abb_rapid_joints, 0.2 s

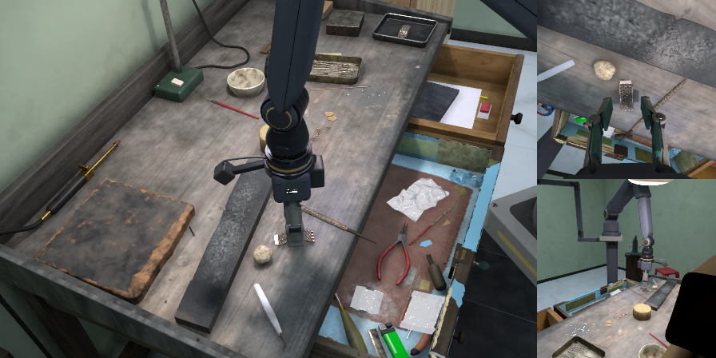R joints -28 59 4 111 -22 11 -21, 424 191 757, 0 0 -100, 96 -30 0, 45. Camera -77 365 1373, 69 -20 -69, -34 -94 -8
MoveAbsJ [-27.6,58.9,4.4,111.4,-22.4,10.6,-20.9], vmax, fine, tool0;
g_MoveTo 45.5;

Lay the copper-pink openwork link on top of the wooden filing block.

MoveAbsJ [-27.8,60.6,4.0,110.7,-22.8,9.6,-21.0], vmax, fine, tool0;
